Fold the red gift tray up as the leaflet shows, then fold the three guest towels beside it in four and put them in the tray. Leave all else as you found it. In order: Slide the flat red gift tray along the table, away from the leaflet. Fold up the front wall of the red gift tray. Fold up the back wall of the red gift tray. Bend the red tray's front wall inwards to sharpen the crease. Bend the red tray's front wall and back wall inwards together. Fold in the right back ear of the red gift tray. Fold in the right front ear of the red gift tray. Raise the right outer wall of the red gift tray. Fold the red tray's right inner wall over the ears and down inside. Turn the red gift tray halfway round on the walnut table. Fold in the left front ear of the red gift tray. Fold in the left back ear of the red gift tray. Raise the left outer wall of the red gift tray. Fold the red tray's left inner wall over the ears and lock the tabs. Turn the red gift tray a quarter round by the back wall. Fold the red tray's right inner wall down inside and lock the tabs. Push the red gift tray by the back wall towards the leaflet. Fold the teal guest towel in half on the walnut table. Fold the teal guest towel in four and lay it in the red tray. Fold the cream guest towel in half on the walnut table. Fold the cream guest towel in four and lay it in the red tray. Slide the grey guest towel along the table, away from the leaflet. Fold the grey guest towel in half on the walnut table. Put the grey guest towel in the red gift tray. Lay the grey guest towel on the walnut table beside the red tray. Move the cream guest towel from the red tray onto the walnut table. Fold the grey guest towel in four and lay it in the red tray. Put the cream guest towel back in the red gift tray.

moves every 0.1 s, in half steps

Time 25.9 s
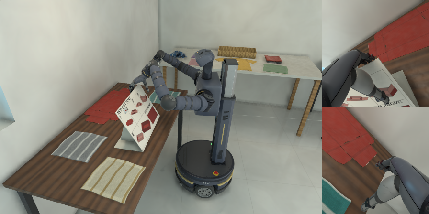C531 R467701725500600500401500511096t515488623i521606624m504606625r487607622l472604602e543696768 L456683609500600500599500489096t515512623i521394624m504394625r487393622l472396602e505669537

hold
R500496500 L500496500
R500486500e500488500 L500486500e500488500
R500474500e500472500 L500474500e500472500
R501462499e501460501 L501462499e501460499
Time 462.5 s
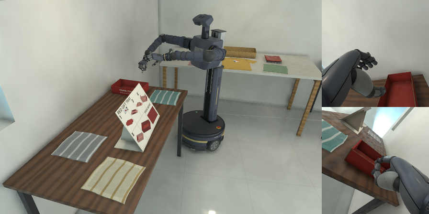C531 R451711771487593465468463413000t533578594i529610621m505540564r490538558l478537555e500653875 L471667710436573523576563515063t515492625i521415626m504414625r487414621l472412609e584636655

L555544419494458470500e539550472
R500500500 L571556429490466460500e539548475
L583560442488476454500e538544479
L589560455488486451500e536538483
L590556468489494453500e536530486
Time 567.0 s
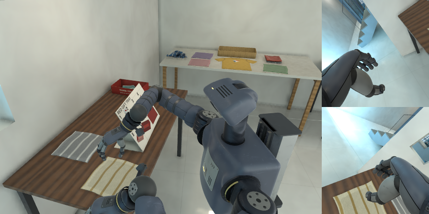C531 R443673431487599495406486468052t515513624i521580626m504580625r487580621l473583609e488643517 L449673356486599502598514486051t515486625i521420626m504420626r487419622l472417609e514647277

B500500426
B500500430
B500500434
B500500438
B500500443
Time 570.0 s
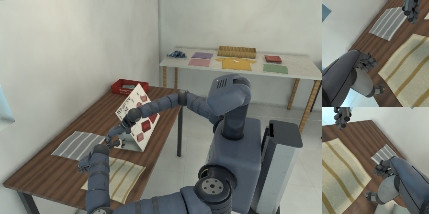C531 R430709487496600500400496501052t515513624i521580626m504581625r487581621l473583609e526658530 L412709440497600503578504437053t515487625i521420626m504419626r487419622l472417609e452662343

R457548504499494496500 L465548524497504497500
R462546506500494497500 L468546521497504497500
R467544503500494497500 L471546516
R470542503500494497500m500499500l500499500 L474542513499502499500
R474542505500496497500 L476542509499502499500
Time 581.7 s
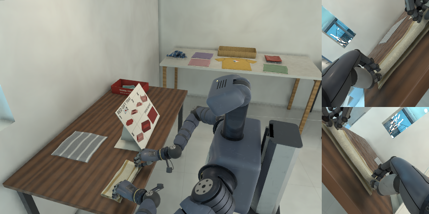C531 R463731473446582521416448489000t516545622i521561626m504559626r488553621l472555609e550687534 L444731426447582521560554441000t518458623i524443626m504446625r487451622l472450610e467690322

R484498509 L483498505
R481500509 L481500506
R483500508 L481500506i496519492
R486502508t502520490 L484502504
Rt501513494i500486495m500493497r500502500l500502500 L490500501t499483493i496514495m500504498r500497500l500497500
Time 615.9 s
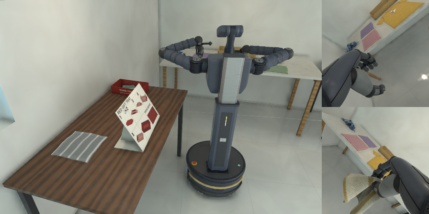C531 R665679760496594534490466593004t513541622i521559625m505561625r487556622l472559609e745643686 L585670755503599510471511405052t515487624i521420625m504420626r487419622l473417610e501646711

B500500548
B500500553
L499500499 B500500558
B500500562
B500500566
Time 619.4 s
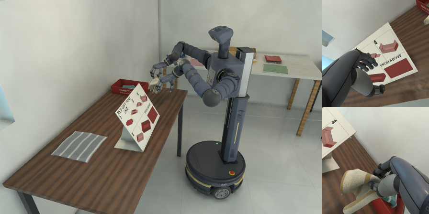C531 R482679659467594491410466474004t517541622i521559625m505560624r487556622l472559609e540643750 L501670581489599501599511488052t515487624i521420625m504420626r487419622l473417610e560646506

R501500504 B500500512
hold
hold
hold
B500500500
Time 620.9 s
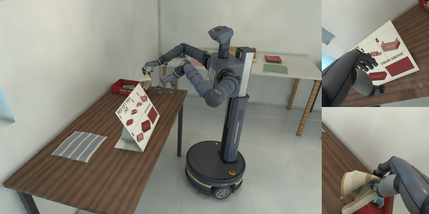C531 R462680681456590497411456492004t517541622i521559625m505560625r487556622l472559609e546648756 L502670579489599501599511489052t515487624i521420625m504420626r487419622l473417610e563646504

R445504565498518510500
R447506563500518511500
R447506557500518511500
R449506553500518508500
R449506550500516508500
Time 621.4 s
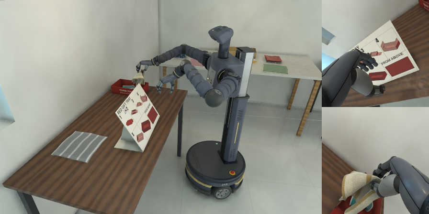C531 R448682697448586504415448506004t516541622i521559625m505560625r487556622l472559609e547651756 L502670579489599501599511489052t515487624i521420625m504420626r487419622l473417610e563646504

R450508549501514510500
R450510549502512511500e492504494
R450510546504512510500
R450510543503510509500
R452514542501510510500
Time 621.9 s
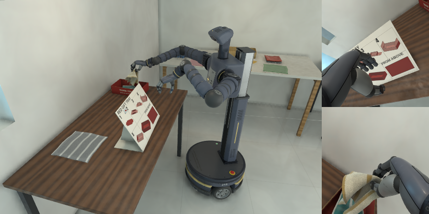C531 R434684710442581511421441514004t516541622i521559625m505560625r487556622l472559609e544652754 L502670579489599501599511489052t515487624i521420625m504420626r487419622l473417610e563646504

R453514544501512510500
R453516541503512509500
R452516539503510509500
R453518535501510510500
R456518535501512510500e474508478
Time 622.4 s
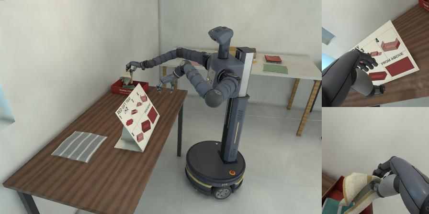C531 R421689721437576518427434521004t515541622i521559625m505561625r487556622l472559609e538656750 L502670579489599501599511489052t515487624i521420625m504420626r487419622l473417610e563646504

R456520532504512510500e474510475
R458518528503510509500
R475514517501506504500
hold
hold
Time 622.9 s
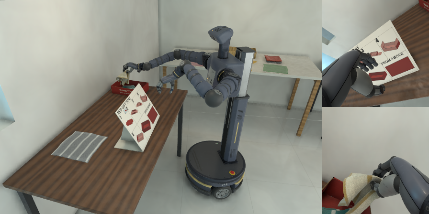C531 R413692726435572523432431524004t515541622i521559625m505561625r487556622l472559609e533659745 L502670579490599501599510489052t515487624i521420625m504420626r487419622l473417610e563646504

hold
R500498500
hold
hold
hold
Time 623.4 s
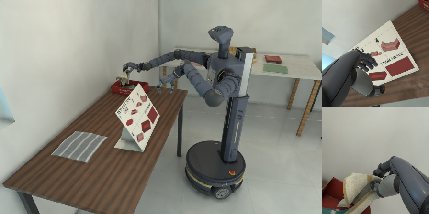C531 R413692726435572523432431524004t515541622i521559625m505561625r487556622l472559609e533659745 L502670579490599501599511489052t515487624i521420625m504420626r487419622l473417610e563646504

hold
hold
hold
hold
hold
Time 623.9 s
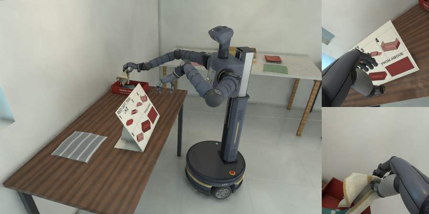C531 R414692726435572523432431524004t515541622i521559625m505561625r487556622l472559609e533659745 L502670579489599501599511489052t515487624i521420625m504420626r487419622l473417610e563646504

hold
hold
hold
hold
hold
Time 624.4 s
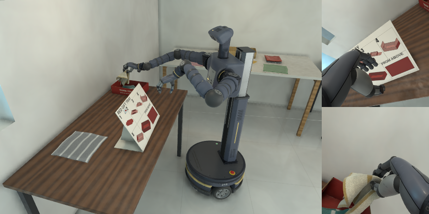C531 R414692726435572523432431524004t515541622i521559625m505561625r487556622l472559609e533659745 L502670579489599501599511489052t515487624i521420625m504420626r487419622l473417610e563646504

hold
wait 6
R501500501
R506500503 L501500499 B502500502
R512500508501502501500 L502500496 B504500504
R519500509 L502500493500498500500 B507500507
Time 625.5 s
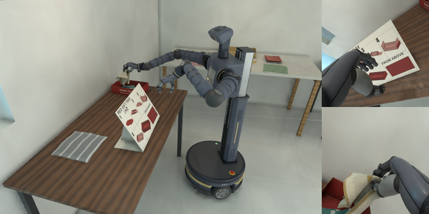C531 R414692726435572524432431524004t515541622i521559625m505561625r487556622l472559609e533659745 L501670579489599501599511490052t515487624i521420625m504420626r487419622l473417610e563646504

R525500512500502500500 L503500492 B510500510
R530500518 L505500490500498500500 B512500512
R536500524500502500500 L503500492500498500500 B513500513
R540500531500504500500 L503500494500498500500 B514500514
R541498535500506500500 L504500496 B515500515
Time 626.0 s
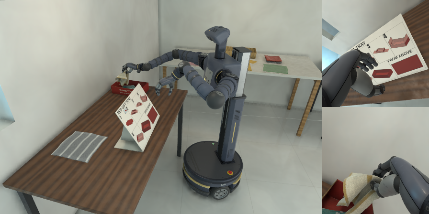C531 R412692722434572522432430523004t515541622i521560625m505561625r487556622l472559609e529659747 L499670571489599500599511496052t515487624i521420625m504420626r487419622l473417610e564646500

R543500537500506500500 L502500496 B515500514
R543500537500504500500 B514500513
R540500537500504500500 L499500501 B512500512
R534498534500504500500 L500498506 B509500510
R527498529500504500500 L498498507 B507500507
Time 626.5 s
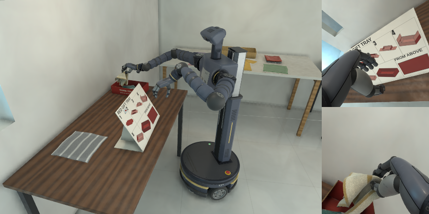C531 R411692722434572522432430522004t515541622i521560625m505561625r487556622l472559609e527658750 L495670564489599500599511501052t515487624i521420625m504420626r487419622l473417610e564646497

R520498528500504500500 L497498508500502500500
R513500520500504500500 L495500510
R509500516 L495500510500502500500
R507498513 L498500507500502500500
hold
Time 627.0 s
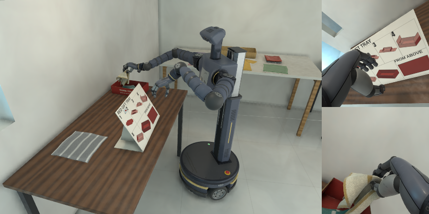C531 R414692726434572523432430524004t515541622i521560625m505561625r487556622l472559609e529658752 L493670566490599500599510500052t515487624i521420625m504420626r487419622l473417610e562646497

hold
hold
R481486509501500504500
R461472517503500506500
R454470518503500509500
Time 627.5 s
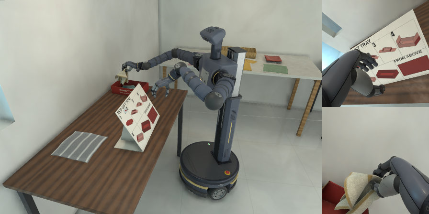C531 R410689728433570524434429523004t515541622i521560625m505561625r487556622l472559609e527658751 L493670566490599500599510499052t515487624i521420625m504420626r487419622l473417610e562646497

R454476515503500509500
R454484518503500509500
R453490517503500509500
R451498518504500510500
R450502519504500510500
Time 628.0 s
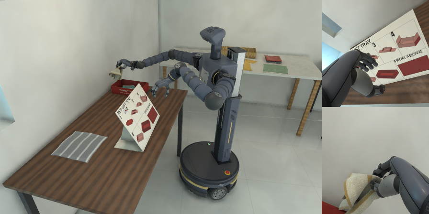C531 R396685733428564526439423521003t515542622i521560625m505561625r487556622l472559609e520660746 L493670566490599500599510499052t515487624i521420625m504420626r487419622l473417610e562646497

R451506518503500509500
R457504515503500509500
R467508512504500507500e477506475
R477512508503500506500
R486518505
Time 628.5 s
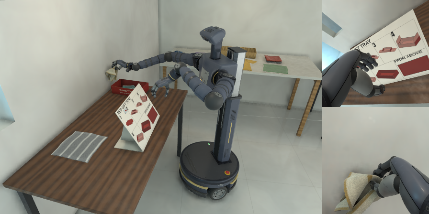C531 R386687737424559527445419519003t515542622i521560625m505561625r487556622l472559609e513662739 L493670566490599500599510499052t515487624i521420625m504420626r487419622l473417610e562646497

R490528504
R491534503501500501500
R494538503
R496524501500500503500
R500508500
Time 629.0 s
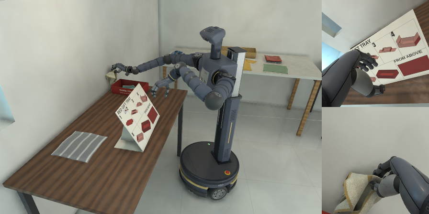C531 R383695737423558527446418519003t515542622i521560625m505561625r487556622l472559609e510667735 L493670566490599500599510499052t515487624i521420625m504420626r487419622l473417610e562646497

hold
hold
hold
hold
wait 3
R506506497500500497500
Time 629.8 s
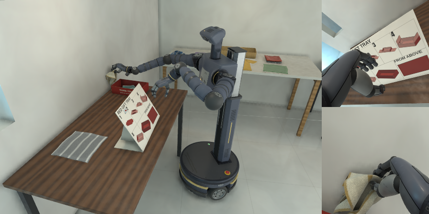C531 R384695737423557527446418519003t515542622i521560625m505561625r487556622l472559609e510667735 L493670566490599500599510499052t515487624i521420625m504420626r487419622l473417610e562646497

R513514493499500496500
R516518491497500494500
R517518489497500491500
R516518488497500491500
R517518489497500491500
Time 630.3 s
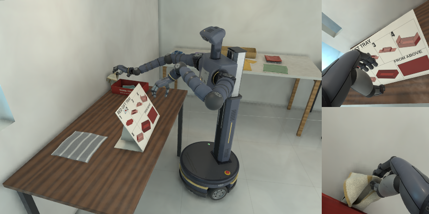C531 R388700735426562526441422520003t515542622i521560625m505561625r487556622l472559609e513667737 L493670566490599500599510499052t515487624i521420625m504420626r487419622l473417610e562646497

R519518488497500491500
R519518485496500493500
R520518484496500493500
R520516487497500491500
R520516487497500491500
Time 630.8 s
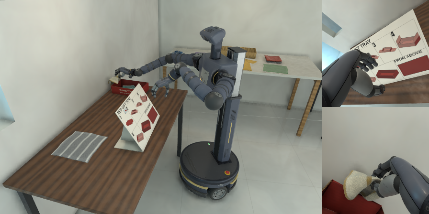C531 R393705732431568524435427522004t515541622i521559625m505561625r487556622l472559609e515667740 L493670566490599500599510499052t515487624i521420625m504420626r487419622l473417610e562646497

R520516487497500491500
R523516487496500490500
R524514488496500490500e507486510
R524512488496500490500
R524512488498500489500
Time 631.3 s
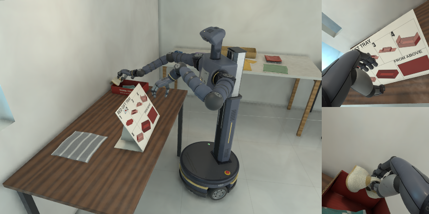C531 R399709728437575522430433525004t515541622i521559625m505560625r487556622l472559609e517664743 L493670566490599500599510499052t515487624i521420625m504420626r487419622l473417610e562646497

R524512491496500487500
R524512491495500488500
R523510492496500490500
R523510495497500491500
R523508495497500491500
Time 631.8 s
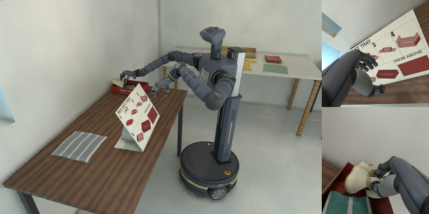C531 R406713726445581520423441527004t515541622i521559625m505560625r487556622l472559609e520663745 L493670566490599500599510499052t515487624i521420625m504420626r487419622l473417610e562646497

R523508492496500490500
R523506495496500490500
R521506497497500491500
R514504498497500494500
hold
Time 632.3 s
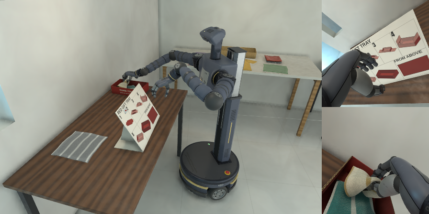C531 R412715724451586517419448528004t515541622i521559625m505560625r487556622l472559609e523662747 L493670566490599500599510499052t515487624i521420625m504420626r487419622l473417610e562646497

hold
hold
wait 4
R496482501499500496500
R493464501497500491500t501507498
R492454500496500490500t501505499i500496499m500498500
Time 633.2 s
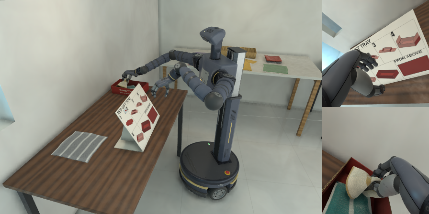C531 R411711725454587516418451529004t515541622i521559625m505560625r487556622l472559609e522660747 L493670566490599500599510499052t515487624i521420625m504420626r487419622l473417610e562646497

R494454500496500490500m500499500
R496454498496500490500l500499500
R497454497496500490500m500498499r500499500
R499450490496500487500
R502444482495498486500t500504499e490472493 Le499500501
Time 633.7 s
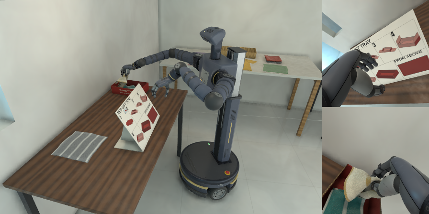C531 R410699724463592513413461530004t515541623i521559625m505560625r487555622l472558609e522656747 L493670566490599500599510499052t515487624i521420625m504420626r487419622l473417610e562646497

R505440468496496484500
R506440456495496483500
R508448447495496483500l501499500
R509460445495496483500
R511476444495496486500
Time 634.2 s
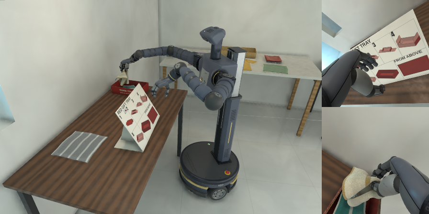C531 R413685712477597508407476528004t515540623i521559625m505560625r487555622l473557609e516650743 L493670566490599500599510499052t515487624i521420625m504420626r487419622l473417610e561646497

R513490444496498490500
R516498438497498491500
R521500434497498491500e482488481
R522502430497498491500e480488478
R525502430497498491500e478492477
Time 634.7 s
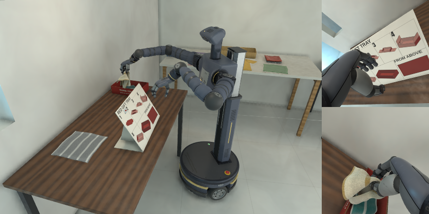C531 R418684695486599505405485527004t515540623i521559625m505560625r487555622l473557609e511647737 L493670566490599500599510499052t515487624i521420625m504420626r487419622l473417610e561646497

R525502433497498491500e482492478
R524504437497498491500
R522502444499498493500
R520502451497498494500
R518508461497498494500
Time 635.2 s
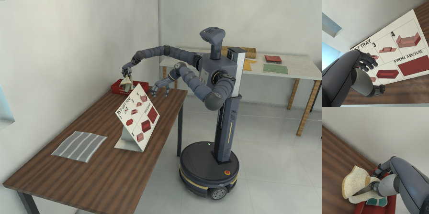C531 R424685679492600503404492526004t515540623i521559625m505560625r487555622l473557609e507646732 L493670566490599500599510499052t515487624i521420625m504420626r487419622l473417610e561646497

R518516467
R517524471500500497500
R515530472500500497500
R514536476
R513540479499500499500
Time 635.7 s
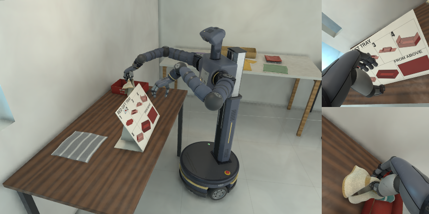C531 R429692671495600502403495525004t515540623i521559625m505560625r487555622l473557609e504648729 L493670566490599500599510499052t515487624i521420625m504420626r487419622l473417610e561646497

R513544485497500497500
R512544489e496510496
R506528495
hold
hold
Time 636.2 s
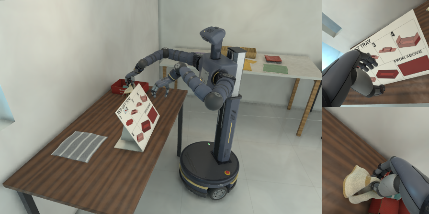C531 R431700668496600501403496525004t515540623i521559625m505560625r487555622l473557609e504650728 L493670566490599500599510499052t515487624i521420625m504420626r487419622l473417610e561646497

R500500500
hold
hold
hold
hold
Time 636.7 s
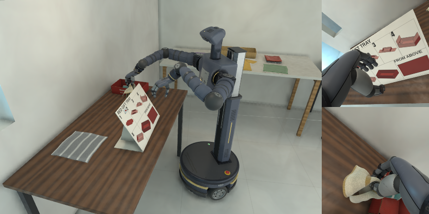C531 R431700668496600501403496525004t515540623i521559625m505560625r487555622l473557609e504651728 L493670566490599500599510499052t515487624i521420625m504420626r487419622l473417610e561646497

hold
hold
hold
hold
hold
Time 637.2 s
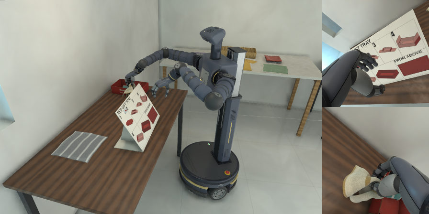C531 R431700668496600501403496525004t515540623i521559625m505560625r487555622l473557609e504651728 L493670566490599500599510499052t515487624i521420625m504420626r487419622l473417610e561646497

hold
hold
hold
hold
hold
